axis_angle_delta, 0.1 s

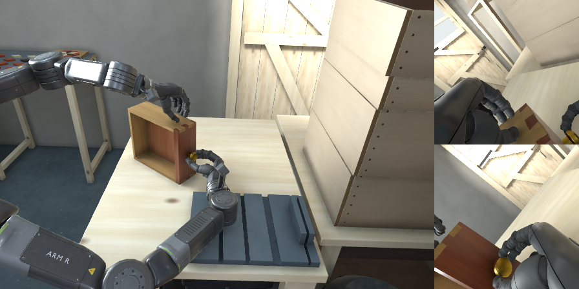R 594 -186 101, -16 99 0, 99 16 0, 28, tips 15 26 124, 24 68 125, 6 69 125, -10 40 64, -22 39 59. L 592 -118 220, 34 -1 -94, -94 2 -34, 13, tips 15 -33 125, 21 -62 125, 4 -61 125, -13 -62 122, -28 -64 109. Base. Camera 96 -798 642, 59 61 -53, 73 -68 4

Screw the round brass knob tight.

right position: 0.0 0.1 0.0; rotation: -0.16 0.99 0.00 7.6; gripper: 0.9; thumb: 0.0 0.4 0.0; index: 0.0 -0.5 0.0; middle: 0.0 -0.5 0.0; ring: 0.0 0.0 0.2; little: 0.0 0.0 0.0
left position: 0.1 0.0 -0.5; rotation: 0.72 0.60 -0.34 0.3; gripper: 1.9; thumb: -0.1 0.6 0.1; index: 0.0 0.0 0.0; middle: 0.0 0.0 0.0; ring: 0.0 0.0 0.0
base: 0.0 0.0 0.0
